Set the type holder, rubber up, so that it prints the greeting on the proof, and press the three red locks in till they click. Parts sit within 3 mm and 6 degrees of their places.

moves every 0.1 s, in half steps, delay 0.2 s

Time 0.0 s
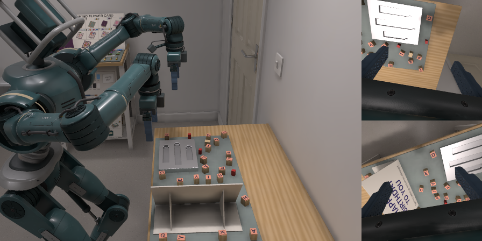C528 R474628473500600500506500600110e445585405 L492617543500600500506500600110e448573602

hold
B503503502
B510509507
B519518514
B526525520
B529528522
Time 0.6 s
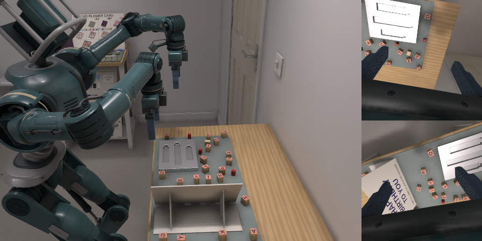C528 R479627478500600500504500600110e452585410 L495617549500600501504499600110e450573608

B529528522
B525524519
B519518514
B509508506
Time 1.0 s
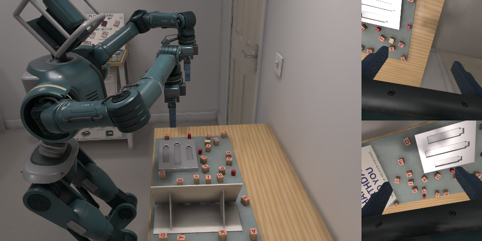C528 R494628497500600500497500600110e471585427 L505617568500600500497500600110e456573624

hold
hold
hold
hold
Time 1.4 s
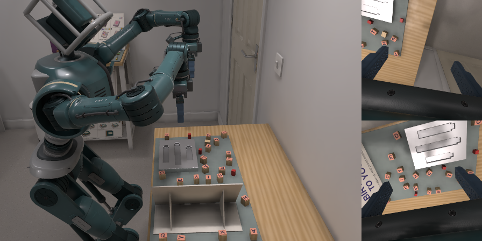C528 R496628500500600500496500600110e474585430 L507617571500600500496500600110e457573626

hold
hold
R509506491500512500460 L503508489500502500460
R521512480500528500460 L508520477500506500460
